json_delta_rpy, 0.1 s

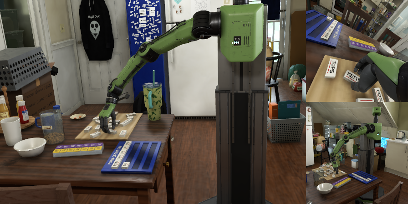R 78 -683 33, -1 4 -100, 95 -32 -2, 33, tips 15 23 124, 24 70 126, 6 71 125, -10 40 66. Base. Camera 1603 17 653, -92 -27 -28, -26 96 -7

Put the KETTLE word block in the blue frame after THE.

{"arm": {"position": {"x": 0.3, "y": -0.2, "z": -1.6}, "rotation": {"roll": -0.4, "pitch": -0.3, "yaw": 0.0}}}
